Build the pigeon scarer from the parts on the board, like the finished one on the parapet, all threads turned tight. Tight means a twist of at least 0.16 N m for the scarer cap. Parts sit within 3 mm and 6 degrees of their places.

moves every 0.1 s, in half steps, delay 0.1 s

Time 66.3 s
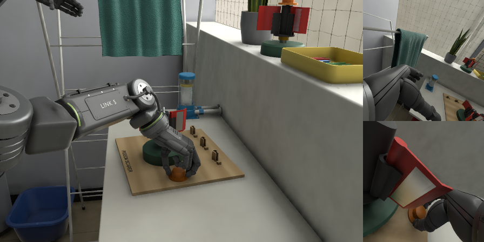C522 R500596412500600500600500498029t513517605i520559606m505559605r492534555l482533550e436543347 L409513518563551441434495425081t513510603i518411604m503411605r489410602l476412586e304532539

Rt500504500i500499500m500495500
R498496499t500499500m500495500
R497476501500492500500t500499500m500495500
R496452503500482500500t500507499i499494499m500498499l500500499
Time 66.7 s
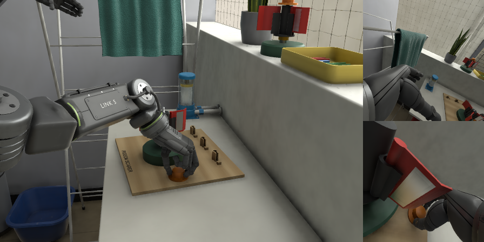C522 R500596412500600500600500498027t513517605i520558606m505555606r492534555l482533550e436543347 L409513518563551441434495425081t513510603i518411604m503411605r489410602l476412586e304532539

R497428507500460500500t501515497i499492498m500497498r500500498l500500498
R494414513500442500500t500512498i499494499m500499499
R493408514500428500500t501511498m500496499r500500497l501500498
R493406514500422500500t501512497i499493498m499495498l501500498e506446469
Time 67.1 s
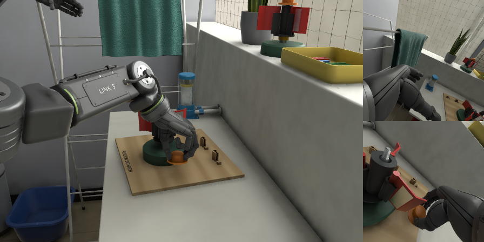C522 R499582414500600500596500528024t512519605i520556606m506555605r492534553l482533548e437536342 L409513518563551441434495425081t513510603i518411604m503411605r489410602l476412586e304532539

R492406516502420501500t502514497i499492498m499494497r500500498
R491408518502420501500t502515496i499491497m499493497r500500498l500500498
R489416523503422499500t502517495i499490497m500493497r500500498l500500498
R486428529503422499500t502518495r500500498
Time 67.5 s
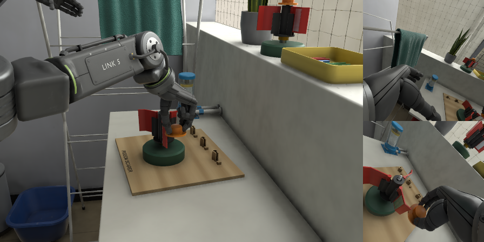C522 R497567417500600500573500569023t512520604i520556605m505554605r492533551l483533546e438528339 L409513518563551441434495425081t513510603i518411604m503411605r489410602l476412586e304532539

R480446546502422501500r500500498l500501498
R474462563500420500500
R470478577500422500500
R467490579501424498500r499501499l500501499
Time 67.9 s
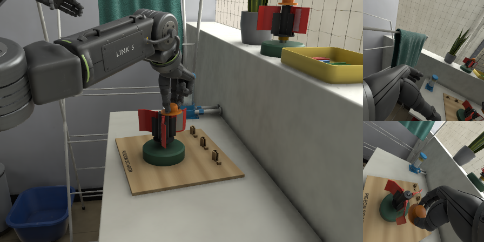C522 R494559427500600500534500594022t512520604i520556605m505554605r492533549l482534544e442527347 L409512518563551442434495425081t513510603i518411604m503411605r489410602l476412586e304532539

R470502568502438501500
R477508549502454501500
R487508527500474500500
Rr500501499l500501499
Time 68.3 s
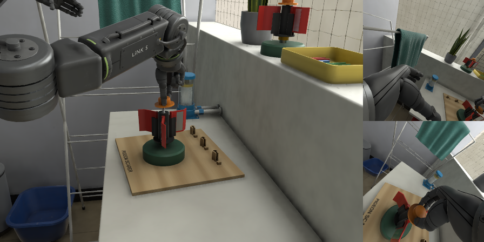C522 R490560437499600500503500600022t512520604i520556605m505554605r491534548l482534543e445528357 L409513518563551441434495425081t513510603i518411604m503411605r489410602l476412586e304532539

hold
hold
hold
R500502500505500509500
R504506502507500519500e503496517
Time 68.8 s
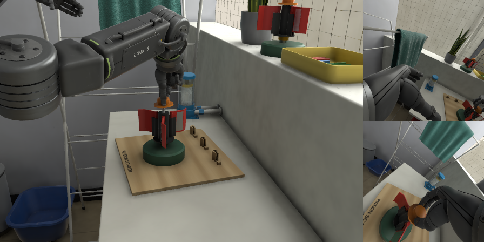C522 R490560437499600500502500600022t512520604i520556605m505554605r492535547l482535542e445528358 L409513518563551441434495425081t513510603i518411604m503411605r489410602l476412586e304532539

R504510500507506519500
R503510499504512511500
R499510497503522504500
R497510496500530500500
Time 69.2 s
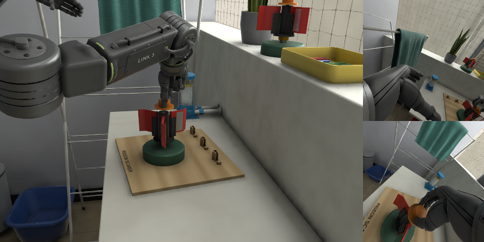C522 R490562438491599504508497600022t513520604i520556605m505554605r492535547l482535542e445528358 L409513518563551441434495425081t513510603i518411604m503411605r489410602l476412586e304532539

R497510496500540500500
R500512496500550500500
R498508495500576500500
R498504495500600500500
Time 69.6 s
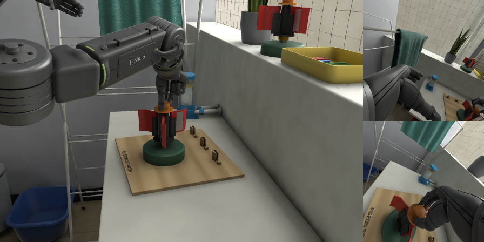C522 R490564437492600505537498593022t513520604i521556605m505554605r492535547l482535542e443529353 L409512518563551441434495425081t513510603i518411604m503411605r489410602l476412586e304532539

R498504495501618498500e494494475
R498502495503622499500e503488499
R500502496504606497500
R499502497502582496500
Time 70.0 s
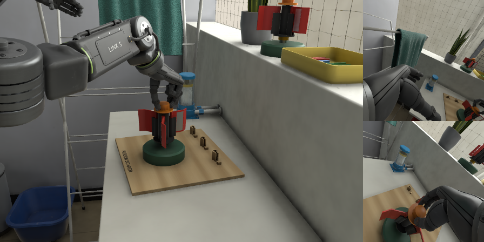C522 R490564437496600509583498555022t512520604i521556605m505554605r492535547l482535542e443528350 L409512518563551441434495425081t513510603i518411604m503411605r489410602l476412586e304532539

R501502498501550498500t504517496i498489497r500501500
hold
hold
hold
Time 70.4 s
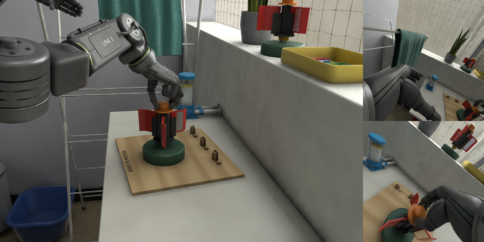C522 R490564437500599510596497529022t512519604i520555605m505554604r492536547l482535542e444528353 L409513518563551441434495425081t513510603i518411604m503411605r489410602l476412586e304532539

Rt505519495i498491497
hold
R503500495494500499500t502510498i499495499m500497499e505488504
R506498487483500499500t499500500i501500500m500499500e509470509
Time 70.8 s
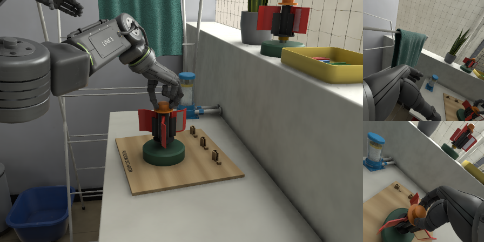C522 R490564437500600509596497529023t513519604i520555605m505554605r492536547l482535542e444527353 L409513518563551441434495425081t513510603i518411604m503411605r489410602l476412586e304532539

R523498484480500500500t499499500i501501500m500501500e512460517
R550498484485500499500t498499500i500502500m500502500e513458524
R554502488t498500500i500503500m500504500e509472522
R536506495t499503499i500503500m500504500e506488516
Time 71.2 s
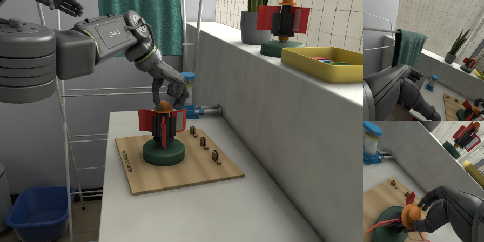C522 R495564435500600501596500529032t512512605i520557605m505555605r492536547l482535542e445522355 L409512518563551441434495425081t513510603i518411604m503411605r489410602l476412586e304532539

R504510500t501499499i500508500m500509500r500500501l500499503e502498505
R479510501500498500500t501499500r500498505l500499502
R469510505500496500500t502499500m500506501r500499504l501498505
R466508511t504498501l500499502
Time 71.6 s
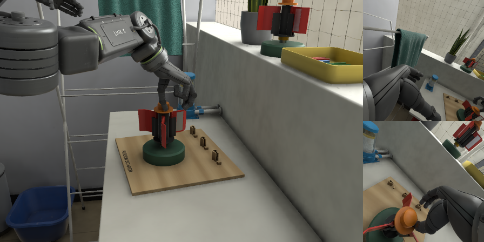C522 R495564435500600500595500530038t509514604i520565606m505564605r492534551l482534545e446520356 L409512518563551441434495425081t513510603i518411604m503411605r489410602l476412586e304532539

R470508521498494499500t505497501r500500502l501498503
R479508530t506497501l500499502
R491508538500494500500t507498501r500500502
R504508537501494498500t508500501r500500502l500500501
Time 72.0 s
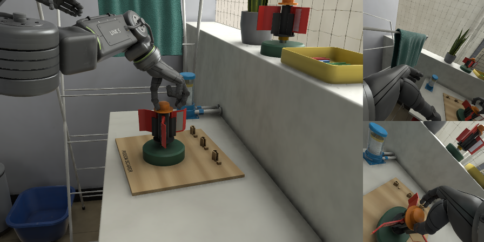C522 R492564439500600500594501533044t509509604i520565606m505565606r492534553l482532548e447521359 L409512517563551441434495425081t513510603i518411604m503411605r489410602l476412586e304532539

R519508531501494498500t509502501l500500501
R527508522501494498500t507506500
R532508506t504508500r500500501l500500501
R534508494501496498500t501510500
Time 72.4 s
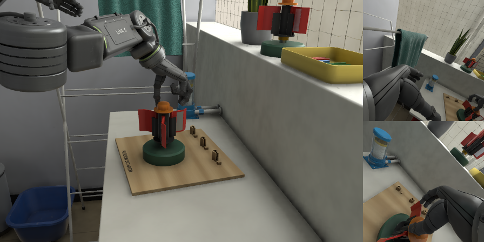C522 R496564444499600500593501536047t518506605i520565606m505565606r492534554l482532549e447521364 L409513518563551441434495425081t513510603i518411604m503411605r489410602l476412586e304532539

R530508479501494498500t498510500
R524508469t496511500
R512510461499494497500t494508499
R501510456499494497500t492505500
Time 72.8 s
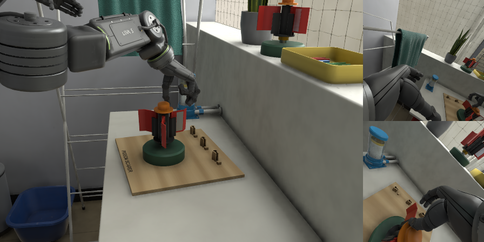C522 R500564441499600500592501538034t522518604i520565606m505565606r492534555l482532550e447521362 L409513518563551441434495425081t513510603i518411604m503411605r489410602l476412586e304532539

R486510460t490499500
R473508467501494498500t489493501
R462506482500492500500t490488501e495496473
R457504497t493483502e496500485
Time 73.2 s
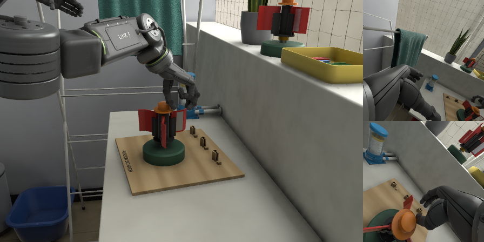C522 R498565436500600501591500540025t511527602i520565606m505565606r492534555l482532550e446521357 L409513518563551441434495425081t513510603i518411604m503411605r489410602l476412586e304532539

R461504512500494500500t499481502e500502500
R468502525500494500500t504485502e503502512
R480502533500494500500t507489501
R492504536500494500500t509493501
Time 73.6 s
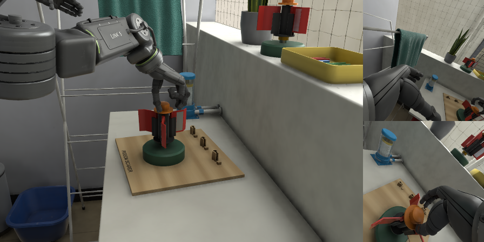C522 R492565439500600500590500544045t505507604i520565606m505565606r492534555l482532550e446521356 L409512518563551441434495425081t513510603i518411604m503411605r489410602l476412586e304532539

R504504533500494500500t509497501
R515504529500494500500t509502501
R526502519500494500500t509506501
R533502509t507512501
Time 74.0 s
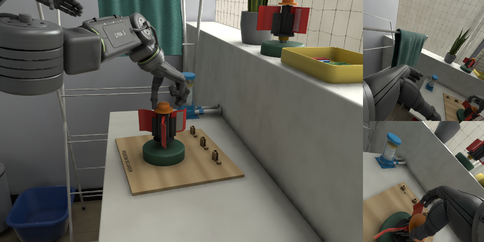C522 R494565444499600500588501547055t515497604i520565606m505565606r492534555l482532550e447521361 L409512517563551441434495425081t513510603i518411604m503411605r489410602l476412586e304532539

R536504495501496498500t503516500
R533504482501494498500t497519500
R526504468t491521500
R516504457499494497500t486518500
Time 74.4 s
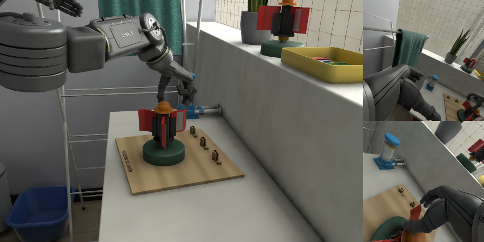C522 R498565444499600500587501549039t529514603i520565606m505565606r492534555l482532550e447521362 L409513519563551441434495425081t513510603i518411604m503411605r489410602l476412586e304531539

R499504455499494497500t484508500
R483504461499492497500t488499501
R471502473500492500500t490493501
R463502485t492488502
